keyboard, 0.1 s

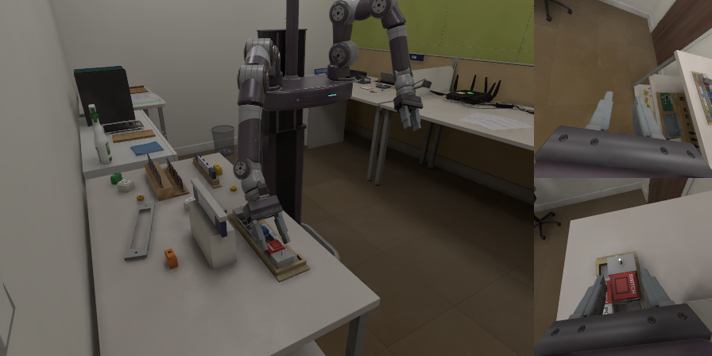R 13 551 709, 34 69 -63, -88 0 -48, 58. L 536 377 1171, 1 71 -71, -93 -24 -26, 35. Base. Camera 606, -1 45 89, 100 2 0

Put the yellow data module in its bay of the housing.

R> a4 r13 w10 q1 j1
